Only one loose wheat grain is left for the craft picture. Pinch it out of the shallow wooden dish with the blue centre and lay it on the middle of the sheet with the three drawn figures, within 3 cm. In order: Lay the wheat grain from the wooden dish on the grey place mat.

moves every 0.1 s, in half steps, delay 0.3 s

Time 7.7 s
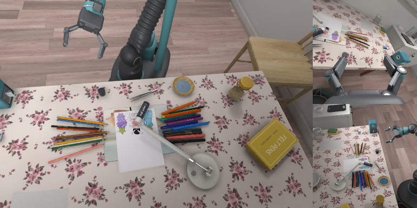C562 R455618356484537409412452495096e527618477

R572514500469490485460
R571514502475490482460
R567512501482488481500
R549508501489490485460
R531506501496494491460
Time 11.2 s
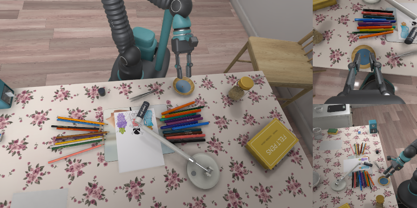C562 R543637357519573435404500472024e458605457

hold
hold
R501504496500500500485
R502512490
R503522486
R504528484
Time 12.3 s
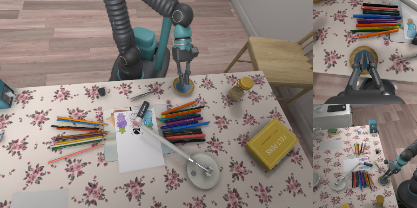C562 R545644353518574436404500473007e462604455

R500506498
hold
hold
R500502500
hold
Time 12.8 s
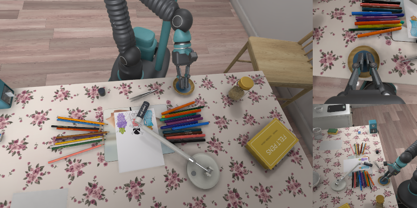C562 R545648352518574436404500473007e463604454

hold
hold
R500504500
hold
R500504500500500500500
hold
hold
R500504500500500500495
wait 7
R500504500502500500495
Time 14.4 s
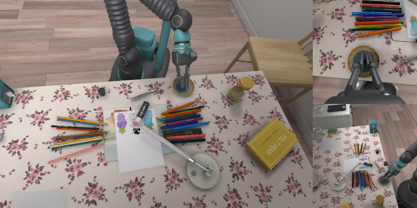C562 R545648352518574435404500473007e463604455

hold
R500500500
R500492500
R500480500
R498468500
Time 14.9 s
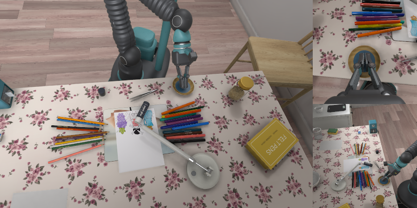C562 R545648352518574435404500473002e463604455

R500466500
R500476500
R500486498
hold
hold
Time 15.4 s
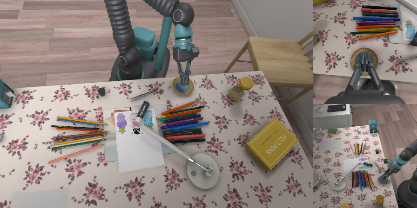C562 R545642352518574436404500473002e463604455

hold
R495492493498504498500
R487482483499510496500
R473476465503518497500
R460474450505526497500
R451474436507534495500
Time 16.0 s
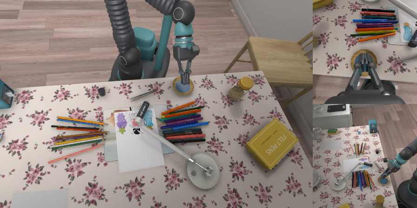C562 R544640351517574435403501475002e464604455

R444478430507538495500
R441484425507538495500
R440488423509538496500
R438492420509538496500
R437496418509538498500
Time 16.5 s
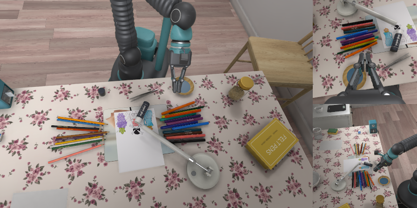C562 R532634336503577437400506502002e473601451

R435500417511538496500
R437506418511538496500
R438512420511534496500
R441518425509530498500
R451526436509524498500
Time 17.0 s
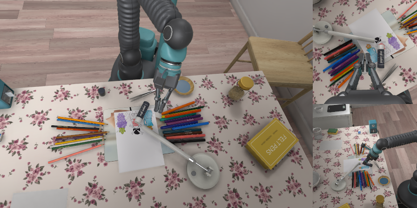C562 R518632317488583445406508532002e485599436

R461532448508518500500
R471540465510512502500
R481546477510506502500
R491542488508502502500
R495536495508502502500
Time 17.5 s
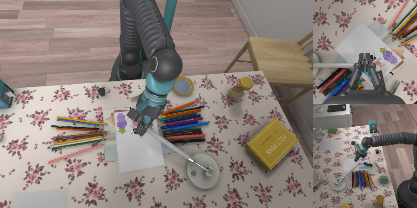C562 R503639298478588459418506556002e491601416

R498522500
R500514500504500501500
hold
hold
hold
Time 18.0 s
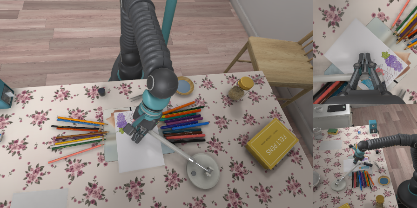C562 R501648296476590465419501558002e492602409

R500500500
hold
R500500500500500500510
R500500500500500500503
R500496500
R500490500
R500480500
R500468500
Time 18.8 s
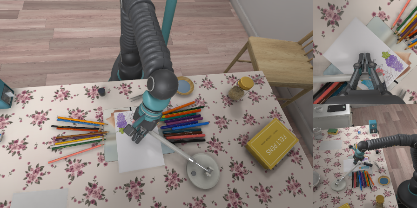C562 R501648295476591466419500558007e492602409

R500452500
R500440500
R498436500500500500540
R498440500500500502540
R500452500500500502540
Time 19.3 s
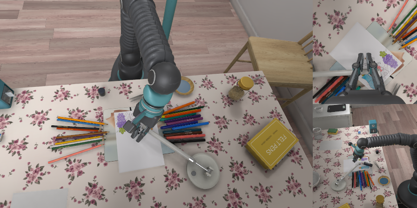C562 R501640295476591466419500558008e492602408

R500468500500500500540
R500482500500500500540
R500494500500500500540
R500498500500500500540
R498500500500500500540
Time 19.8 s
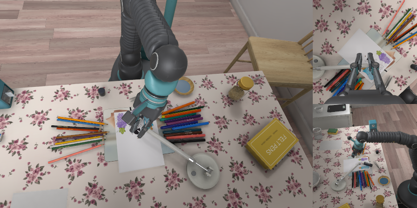C562 R501627296475591466419500558024e493603405

R500500500500500500540
R500500500500500500531
hold
hold
hold
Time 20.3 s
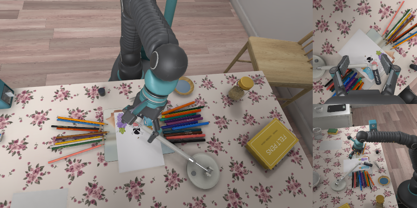C562 R501627295475591466419500558093e493603405

hold
hold
hold
hold
hold
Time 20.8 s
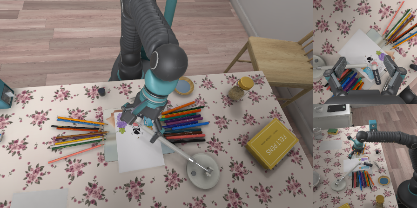C562 R501627295475591466419500558096e493603405

hold
hold
hold
hold
hold
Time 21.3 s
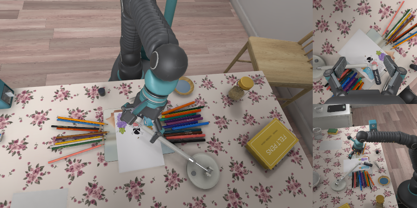C562 R501627295475591466419500558096e493603405

done
